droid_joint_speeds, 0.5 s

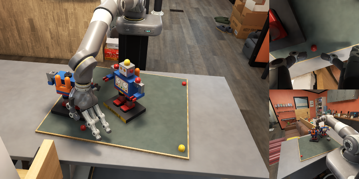R joints 15 73 9 39 -33 73 -84, 839 -177 55, 12 -8 -99, 55 83 0, 40, tips 0 -33 158, 30 122 159, 0 30 160, -30 125 157. Torso joints 788. Base. Camera 1499 43 752, -80 -1 -60, -4 100 5

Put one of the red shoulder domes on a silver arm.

[0.00, 0.10, 0.00, -0.05, 0.01, -0.07, 0.02, 0.81, 0.000, 0.005, 0.000, 0.000, -0.001, 0.002, 0.000, -0.008, 0.000, 0.000, 0.000, 0.000, 0.000, 0.000, 0.000, 0.000]
